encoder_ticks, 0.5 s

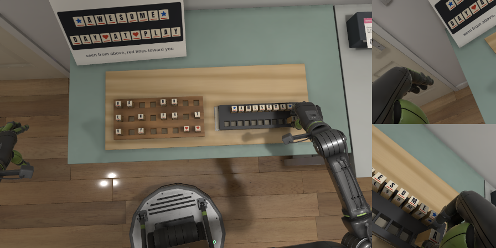R joints 75 97 -70 105 80 -59 21, 421 -514 84, -1 0 -100, 99 -17 -1, 6, tips 15 31 124, 16 59 125, 6 45 63, -10 43 56, -22 42 51. L joints 95 63 -59 106 77 -96 38, 480 312 244, 0 0 -100, -100 0 0, 96, tips 15 12 123, 21 -106 124, 4 -106 125, -13 -107 122, -28 -104 102. Torso joints 291. Base. Camera 329 -125 1060, 15 -3 -99, -20 -98 -1
2900,3146,1246,3242,2960,1373,2293,6,15,31,124,16,59,125,6,45,63,-10,43,56,-22,42,51,3133,2761,1379,3250,2927,955,2484,96,15,12,123,21,-106,124,4,-106,125,-13,-107,122,-28,-104,102,291,0,0,2048

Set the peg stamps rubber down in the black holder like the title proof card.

2886,3148,1232,3244,2951,1401,2300,0,16,46,120,18,46,121,6,44,63,-11,42,56,-22,42,51,3133,2761,1379,3250,2927,955,2484,96,15,12,123,21,-106,124,4,-106,125,-13,-107,122,-28,-104,102,291,0,0,2048
